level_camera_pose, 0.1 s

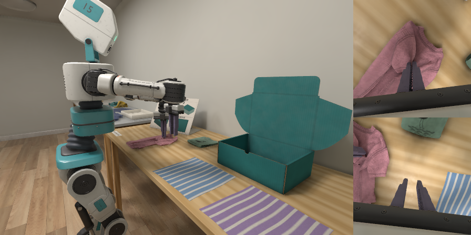R -18 293 1003, 0 100 0, 63 0 -78, 26. L -88 367 1187, 1 100 0, 99 -1 -13, 3. Base. Camera 405, 0 20 98, 100 0 0
R496573501500600500563500422026 L478592547501600500599499487003 B500500500

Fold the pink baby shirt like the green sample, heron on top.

L480593547501600500600499496000
